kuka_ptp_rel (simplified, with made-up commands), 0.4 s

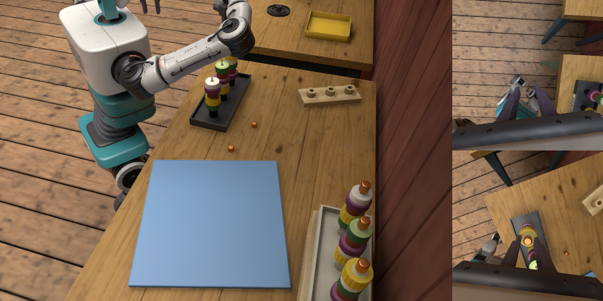R joints 117 29 -92 90 -66 101 -130, 448 -123 192, 0 0 -100, 23 -97 0, 34. L joints 140 50 -94 121 -45 103 -54, 283 193 239, 1 0 -100, 79 -62 1, 40. Torso joints 380. Base. Camera -195 -1095 870, 37 57 -73, 84 -54 0

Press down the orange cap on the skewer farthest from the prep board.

R: GRIP(0.0)
